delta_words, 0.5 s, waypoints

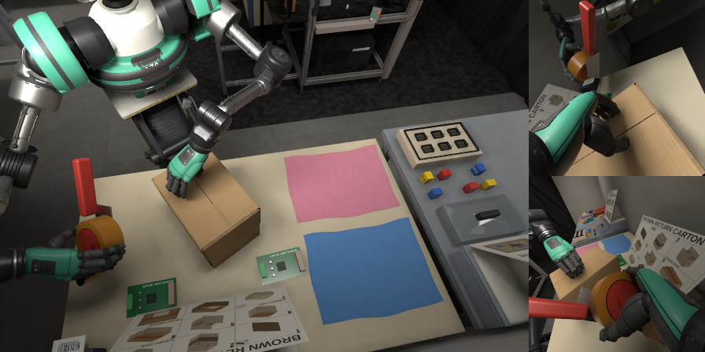R -384 659 226, 24 68 70, 92 5 -38, 96, tips 14 -8 123, 21 112 119, 4 113 123, -13 109 121, -28 106 101. L -206 704 406, -1 100 0, 79 0 62, 47, tips 16 -17 124, 21 -78 125, 4 -81 125, -12 -83 121, -27 -85 110. Base. Camera 1711, 0 86 51, 100 0 0

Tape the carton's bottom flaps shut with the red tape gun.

R right 60 up 40 near 30 tipaway 13 cw 6 tipright 7 close 7t501531501i497485504m501479502r502493502l500501499 L right 2 down 10 tipright 1 open 7t499505500i500497500m500498501r500500500l500500500 B500500500
